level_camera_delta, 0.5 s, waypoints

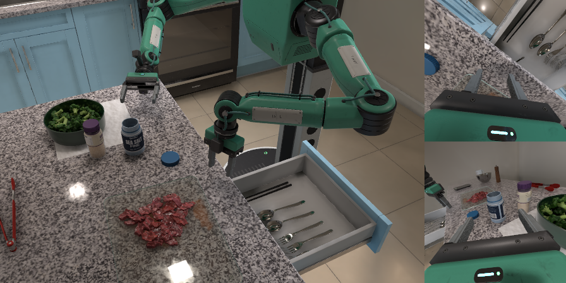R -262 747 1121, -4 15 -99, -100 0 4, 100. L 22 806 838, -10 99 -13, 79 0 -61, 56. Camera 994, 0 64 77, 100 0 0

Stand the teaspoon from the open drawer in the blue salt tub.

R500500500 L596517451496543505486
